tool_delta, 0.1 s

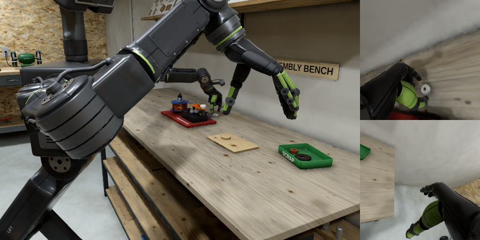R 148 142 564, 0 100 0, 99 0 -13, 96, tips 15 -12 123, 21 106 124, 4 106 125, -13 107 122, -28 104 102. L 189 396 1574, 0 100 0, -63 0 -78, 28, tips 15 -17 124, 15 -76 125, 6 -43 74, -10 -41 66, -21 -39 59. Base. Camera 435, 0 27 96, 100 1 0

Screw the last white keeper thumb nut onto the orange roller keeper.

R500500500t500500500 L500501516500500500495t500497500i500505500m500500500r500500499l500500499 B500500500
